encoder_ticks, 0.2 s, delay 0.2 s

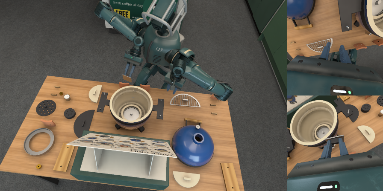R joints 132 17 -97 127 -101 71 -83, 370 39 1007, 66 26 -71, 35 -94 -1, 23. L joints 133 80 -93 133 -56 112 -106, 258 304 1000, 0 0 -100, 25 -97 1, 30. Torso joints 258. Base. Camera 851 605 1879, -42 -37 -83, -72 70 5
3555,2241,942,3497,904,2852,1107,23,3561,2959,990,3559,1410,3325,842,30,258,0,0,2048

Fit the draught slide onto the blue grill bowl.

3488,2240,922,3580,667,2744,1107,0,3561,2960,989,3560,1408,3324,842,30,259,0,0,2048
